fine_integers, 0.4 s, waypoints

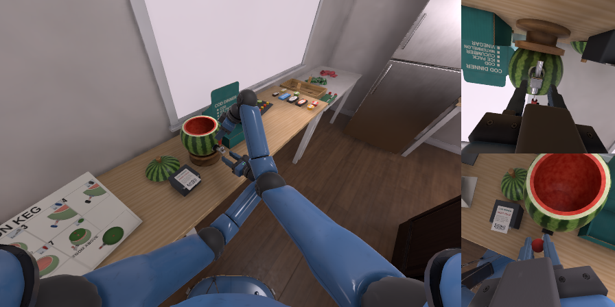R 676 57 255, 13 51 -85, 97 -25 0, 23. L 642 17 143, 70 71 -9, -71 70 0, 43. Base. Camera 111 1 713, 70 0 -72, 0 -100 0
67640,5660,25465,-21621,-16782,-6180,2264,64205,1745,14309,-6545,15605,6033,4305,0,0,0

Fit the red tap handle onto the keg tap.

67577,4806,24909,-21620,-16780,-6181,1009,66585,4095,13931,-6475,15627,5966,905,1,1,-3
